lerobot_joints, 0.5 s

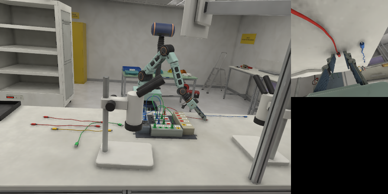R joints -33 38 8 117 125 26 22, 417 468 24, 21 71 -68, -96 27 -1, 33. Torso joints 429. Base. Camera 1759 -162 606, -95 10 -31, 8 99 8
{"j1.pos": -33.0, "j2.pos": 38.3, "j3.pos": 7.6, "j4.pos": 117.4, "j5.pos": 125.4, "j6.pos": 26.3, "j7.pos": 22.3, "grip.pos": 24, "t1.pos": 429.4, "forward.pos": 0.0, "left.pos": 0.0, "turn_left.pos": 0.0}

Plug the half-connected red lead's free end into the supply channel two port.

{"j1.pos": -33.1, "j2.pos": 38.6, "j3.pos": 7.5, "j4.pos": 117.3, "j5.pos": 125.6, "j6.pos": 26.4, "j7.pos": 22.0, "grip.pos": 0, "t1.pos": 429.1, "forward.pos": 0.0, "left.pos": -0.1, "turn_left.pos": 0.0}
